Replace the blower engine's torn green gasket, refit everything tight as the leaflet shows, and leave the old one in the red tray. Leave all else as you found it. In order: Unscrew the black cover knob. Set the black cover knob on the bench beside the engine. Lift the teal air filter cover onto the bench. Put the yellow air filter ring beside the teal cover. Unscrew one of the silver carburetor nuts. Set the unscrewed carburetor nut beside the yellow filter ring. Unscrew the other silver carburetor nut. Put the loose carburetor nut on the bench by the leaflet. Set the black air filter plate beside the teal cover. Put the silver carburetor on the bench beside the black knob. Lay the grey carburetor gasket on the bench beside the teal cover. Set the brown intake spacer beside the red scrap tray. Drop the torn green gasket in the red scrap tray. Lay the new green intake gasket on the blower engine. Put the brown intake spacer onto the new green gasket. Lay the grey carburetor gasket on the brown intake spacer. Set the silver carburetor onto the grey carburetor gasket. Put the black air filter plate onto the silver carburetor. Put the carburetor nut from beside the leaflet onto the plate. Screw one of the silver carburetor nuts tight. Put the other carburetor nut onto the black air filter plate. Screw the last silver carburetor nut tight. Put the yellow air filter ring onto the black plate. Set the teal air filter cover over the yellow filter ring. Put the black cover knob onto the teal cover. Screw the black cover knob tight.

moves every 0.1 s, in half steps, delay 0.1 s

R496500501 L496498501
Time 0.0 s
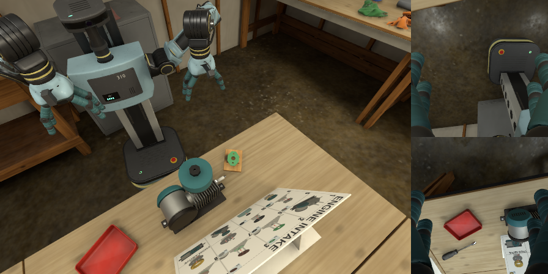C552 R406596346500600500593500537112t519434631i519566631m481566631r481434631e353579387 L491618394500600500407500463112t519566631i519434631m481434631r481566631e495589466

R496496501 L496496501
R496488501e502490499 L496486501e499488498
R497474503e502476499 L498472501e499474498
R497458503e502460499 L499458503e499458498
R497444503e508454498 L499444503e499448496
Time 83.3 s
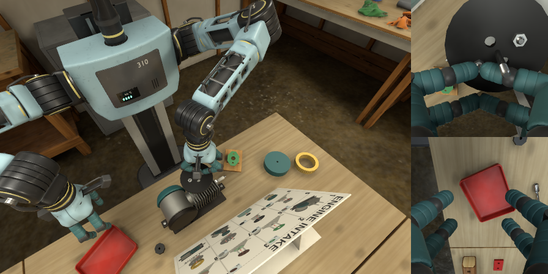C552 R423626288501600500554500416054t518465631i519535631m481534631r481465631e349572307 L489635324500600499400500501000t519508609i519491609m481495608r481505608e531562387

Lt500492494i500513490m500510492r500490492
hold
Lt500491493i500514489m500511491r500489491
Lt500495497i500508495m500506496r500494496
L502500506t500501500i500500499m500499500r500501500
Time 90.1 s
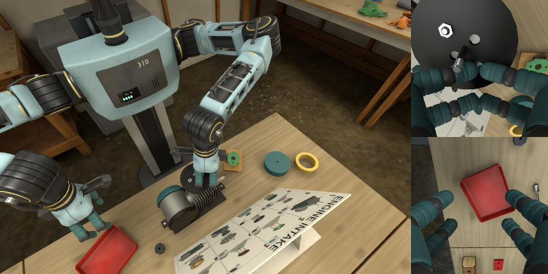C552 R424626288500600500554500416054t518465631i519535631m481534631r481465631e349572307 L494635320500600499501501600001t519508609i519491609m481493608r481507608e533571385

L491500526500348500500i500507496r500494497e499478511
L486500523500348500500t500495497i500508495m500506496r500494496e494476506
L483500520500348500500e490476501
L480500515500346500500t500494496i500509494m500507495r500493495e487474500
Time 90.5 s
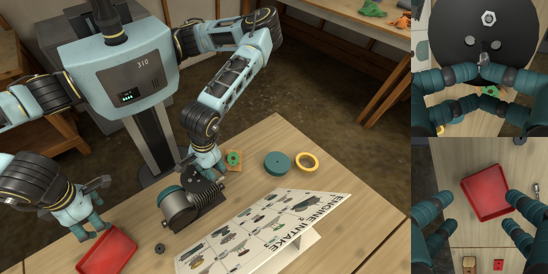C552 R423626288501600500554500416054t518465631i519535631m481534631r481465631e349572307 L492635323500600499425501566000t519508609i519491609m481494608r481505608e533567387

L478500511500354500500e484474495
L484500509501394502500i500510493e486482494
Lt500493495i500511492m500508494r500492494
hold
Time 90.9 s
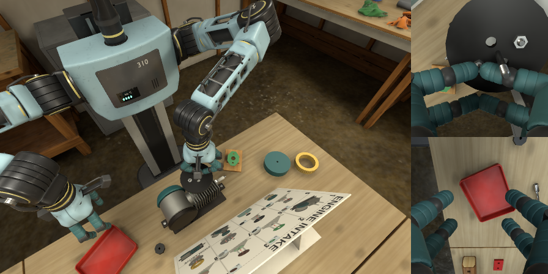C552 R423626288501600500554500416054t518465631i519535631m481534631r481465631e349572307 L489635324500600500400500498000t519508609i519491609m481494608r481505608e531562387

L500502506500494500500i500512491m500509493r500491493
hold
Lt500492494i500513490m500510492r500490492
hold
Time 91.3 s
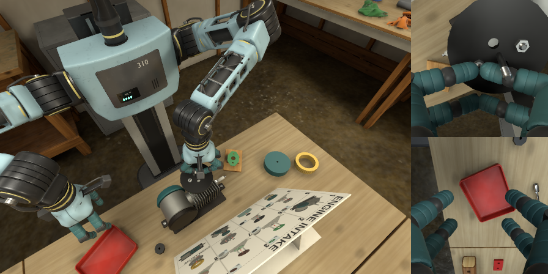C552 R423626288501600500554500416054t518465631i519535631m481534631r481465631e349572307 L489635324500600500400500492000t519508609i519491609m481494608r481505608e531562387

L502502506500502500500t500495497i500507495m500506496r500495496
Lt500500501i500500501m500499500r500501500
L506502505500528500500t500502500i500498500m500498500r500502500
L514502504500574500500t500504500i500496500m500496500r500503500
L519502500500616500500e515526501
L522500495500642500500e513526500
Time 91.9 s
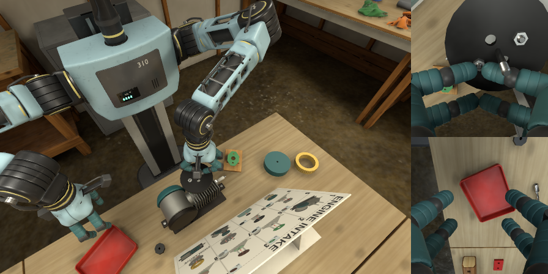C552 R424626288501600500554500416054t518465631i519535631m481534631r481465631e349572307 L490635325500600500401500514005t519510609i519489609m481491608r481508608e531563387

L520498490500650500500i500499500r500503500e510526497
L519498486500652500500i500501500m500499500e506526494
L514498483500652500500i500501500r500502501e503526489
L510500480500654500500m500499501e500526485
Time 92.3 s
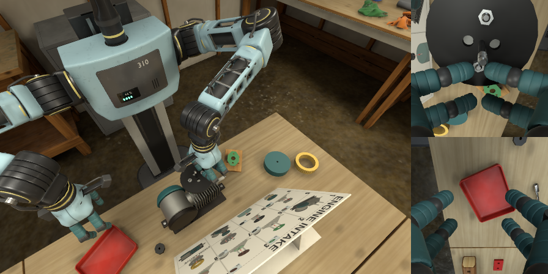C552 R424626288501600500554500416054t518465631i519535631m481534631r481465631e349572307 L493635323500600500444500583008t519512609i519488609m481490608r481510608e533567387

L503500478500654500500r500501501e496526482
L500500479500654500500e494524481
L496498482500626500500m500499500e493518483
L497498490500580500500
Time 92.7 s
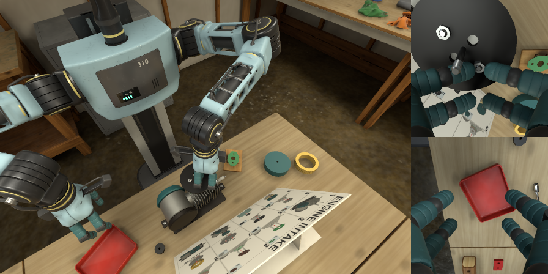C552 R424626288500600500554500416054t518465631i519535631m481534631r481465631e349572307 L494635319500600500527500596007t519512609i519488609m481489609r481511609e533571385

hold
L501500502498512501500
hold
hold
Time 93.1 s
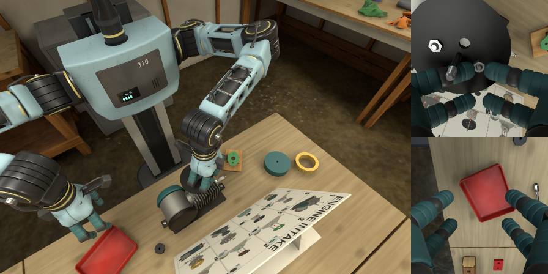C552 R424626288501600500554500416054t518465631i519535631m481534631r481465631e349572307 L494635318500600500550500587007t519512609i519488609m481488609r481511609e532572383

Lt500495500i500505500m500505500r500495500
hold
L499500503500498500500t500495500i500503500m500505500r500495500
L499500504500490500500t500499500i500501499
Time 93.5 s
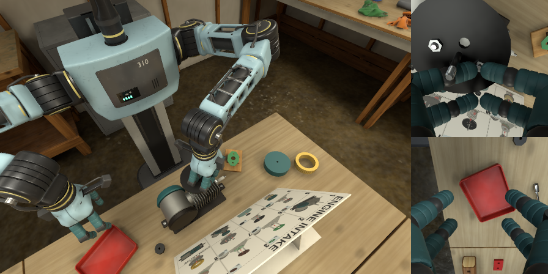C552 R423626288501600500554500416054t518465631i519535631m481534631r481465631e349572307 L494635318500600500550500587001t519508609i519491610m481492609r481508609e533572384

L501502510500450500500t500497498i500505497m500503497r500496497
L504502518500406500500t500496497i500507496m500505496r500495496e503488510
L503500522499370498500i500507496r500495496e504482513
L500500525499354498500t500495497i500508495m500505496r500495496e502478514
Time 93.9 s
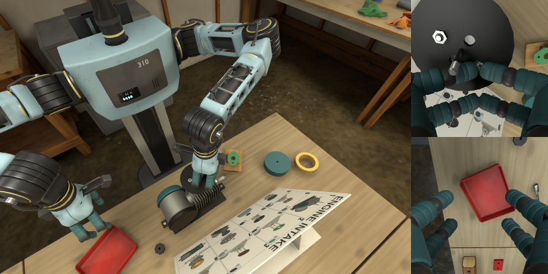C552 R424626288500600500554500416054t518465631i519535631m481534631r481465631e349572307 L494635319500600500521500598000t519508609i519491609m481494608r481506608e533572384

L494502527500348500500m500506496r500494496e502478512
L490502526500348500500t500494496i500509494r500494495e499476511
L486502523500348500500m500507495r500493495e495478506
L483502518500348500500e490476501
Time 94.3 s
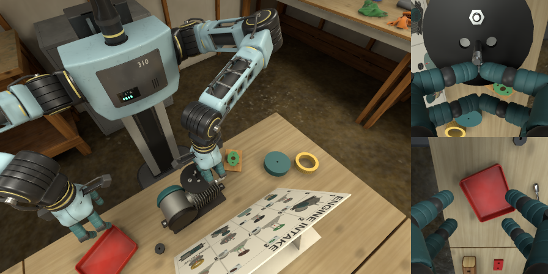C552 R424626288501600500554500416054t518465631i519535631m481534631r481465631e349572307 L493635323500600499441501580000t519508609i519491609m481494608r481505608e534568387

L480502515500348500500t500493495i500511492m500508494r500492494e485472499
L478502511501356502500
L485502507501394502500
Lt500492494i500512491m500509493r500491493
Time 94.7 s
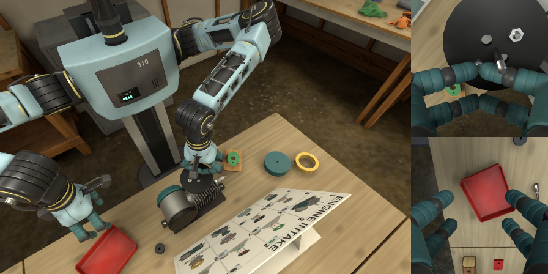C552 R423626288501600500554500416054t518465631i519535631m481534631r481465631e349572307 L490635324500600499400500510000t519508609i519491609m481494608r481505608e532563387

L497502505
Li500513490m500510492r500490492
hold
Lt500491493i500514489m500511491r500489491
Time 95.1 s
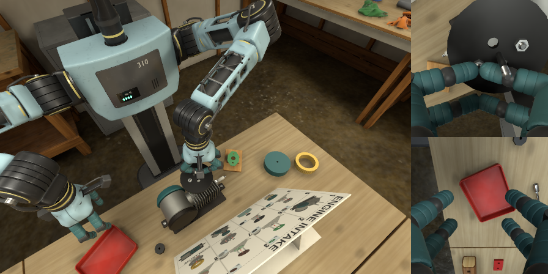C552 R423626288501600500554500416054t518465631i519535631m481534631r481465631e349572307 L489635324500600499400500493000t519508609i519491609m481495608r481505608e531562387

Lt500495497i500508495m500506496r500494496
Lt500501500i500499500m500499500r500501500
L506502505502528499500t500502500i500498500m500498500r500502500
L514502504502574499500t500504500i500496500m500496500r500504500
L519500500500616500500e513524500
L522500495500640500500i500498500e513524500
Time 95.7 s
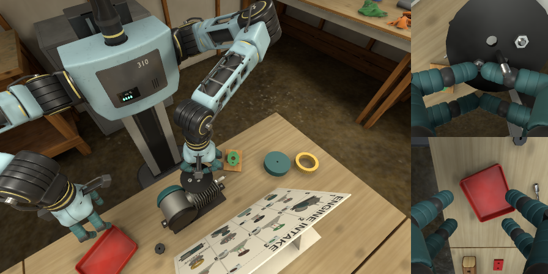C552 R424626288501600500554500416054t518465631i519535631m481534631r481465631e349572307 L490635325500600500400500506003t519509609i519490609m481492608r481507608e531563387

L522500489500650500500r500502500e510524499
L519500486500652500500i500501500m500499500r500502500e506526494
L514498483500652500500m500499501e503526491
L508500481500652500500m500499501e500526487
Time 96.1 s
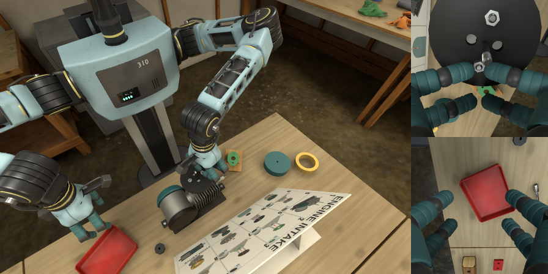C552 R424626288501600500554500416054t518465631i519535631m481534631r481465631e349572307 L493635323500600500436500577007t519512609i519488609m481490608r481510608e533567387

L504498480500652500500r500501501e497524484
L500500479500654500500m500499500e492520482
L496500482498628501500
L497500490498582501500
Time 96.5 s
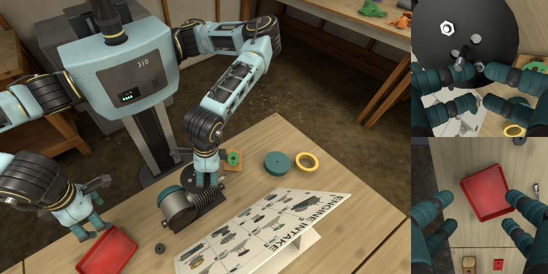C552 R424626288501600500554500416054t518465631i519535631m481534631r481465631e349572307 L494635319500600500516500599007t519512609i519489609m481489609r481511609e533571385

hold
hold
hold
hold
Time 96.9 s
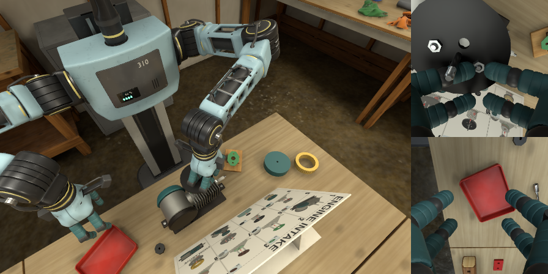C552 R424626288501600500554500416054t518465631i519535631m481534631r481465631e349572307 L494635318500600500550500587007t519512609i519489609m481489609r481511609e533572384

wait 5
L499498503t500495500i500505500m500505500r500495500
hold
L499500503500498500500t500495500i500500499m500505500r500495500
L499500504500490500500t500499500i500501499
L501502510499450498500t500498498i500505497m500503498r500497497
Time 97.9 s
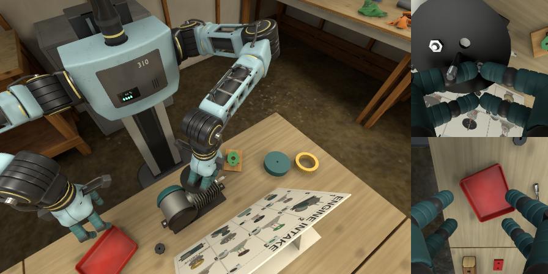C552 R424626288501600500554500416054t518465631i519535631m481534631r481465631e349572307 L493635318500600500550500587001t519508609i519491610m481493609r481507609e532572384

L502502518499406498500t500497498i500507497m500504497r500496497
L501500523499370498500r500495496e504482513
L498500528500354500500t500496498i500506497m500504497e505478515
L494500527500348500500t500496497i500507495m500505496r500495496e500474513
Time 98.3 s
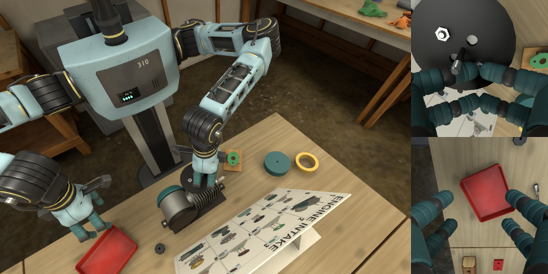C552 R424626288500600500554500416054t518465631i519535631m481534631r481465631e349572307 L494635320500600500501500600000t519508609i519491609m481494608r481506609e533570386

L490502526500348500500t500495497i500508495r500495496e499478509
L486502523500348500500e494476506
L481502521500348500500t500495496i500509494m500506495r500494495e490476501
L480502515500348500500e487474498
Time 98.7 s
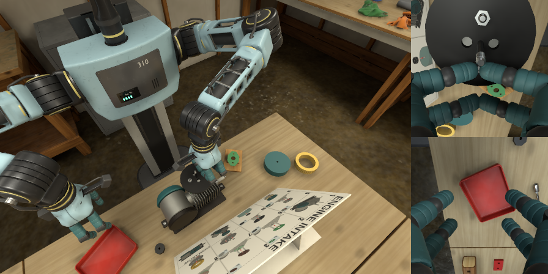C552 R423626288501600500554500416054t518465631i519535631m481534631r481465631e349572307 L493635323500600499432501573000t519507609i519491609m481494608r481506608e533567387

L478502511500356500500t500494496i500511493m500507495r500493495e484476495
L484502509500396500500t500493495i500511492r500492494
L492502507500442500500m500508494
Li500512491r500491493
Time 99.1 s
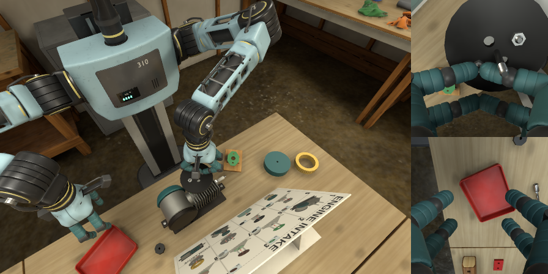C552 R423626288501600500554500416054t518465631i519535631m481534631r481465631e349572307 L489635324500600499400501503000t519507609i519491609m481494607r481505608e531563387

Lt500492494i500513491m500509493
hold
Li500514490m500510492r500490492
Lt500496497i500507495m500505496r500495496
Lt500499500i500499500m500499500r500501500
L504502507502528499500t500502500i500498500m500498500r500502500
